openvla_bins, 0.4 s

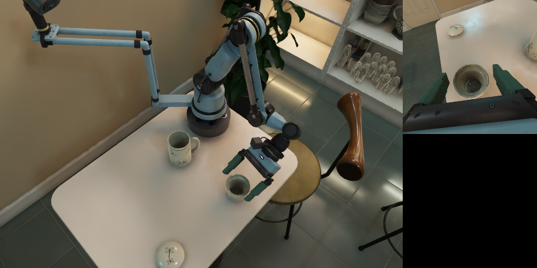R 107 145 869, -67 71 22, -55 -67 49, 94. Camera 1610, 0 -59 -81

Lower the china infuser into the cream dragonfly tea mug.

128 128 128 128 128 128 152
